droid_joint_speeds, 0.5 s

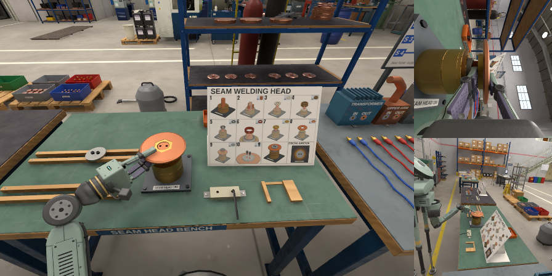R joints -108 37 68 120 64 66 140, 648 147 133, 69 -72 1, 0 0 100, 20. Torso joints 618. Base. Head -4 40. Camera 241 -5 538, 76 -5 -64, -6 -100 0

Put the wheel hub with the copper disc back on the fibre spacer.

[-0.04, 0.01, -0.03, -0.02, -0.05, 0.06, 0.00, 0.71, 0.000, 0.000, 0.000, 0.000, 0.00, 0.00]
